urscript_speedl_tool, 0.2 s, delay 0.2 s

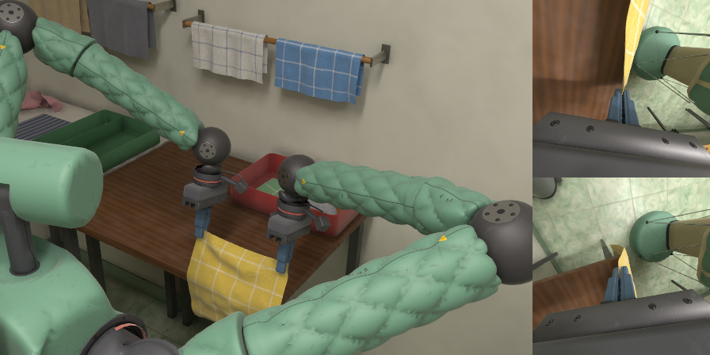R 49 806 1066, -14 97 -21, -54 -25 -81, 2. L -140 804 1192, -13 97 -21, -52 -24 -82, 2. Camera 903, 1 48 88, 100 -2 0

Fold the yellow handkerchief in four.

speedl(in_tool([0.000, -0.118, -0.012, -0.09, -0.01, 0.00]), a=5) # right
rq_move(248) # right
speedl(in_tool([0.002, -0.120, -0.014, -0.08, -0.01, 0.00]), a=5) # left
rq_move(248) # left
